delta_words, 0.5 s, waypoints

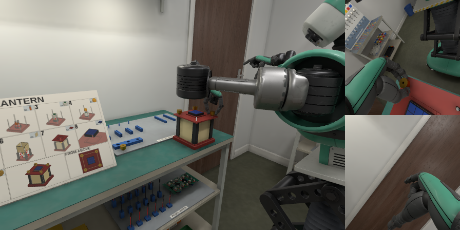R 481 87 1232, -40 76 51, -47 -65 60, 72, tips 16 -12 123, 15 106 123, 6 44 74, -10 40 66, -21 39 59. L 198 259 890, 1 100 1, -100 1 0, 18, tips 16 -30 124, 24 -63 126, 6 -62 125, -10 -42 57, -22 -41 52. Base. Camera 416, 1 30 95, 100 -4 0

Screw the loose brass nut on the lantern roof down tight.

R right 0 tipaway 0 close 1t500500500m500500500l500500500 L up 1 cw 12 open 3t500502500i500498500m500498500r500500500l500501501 B500500500
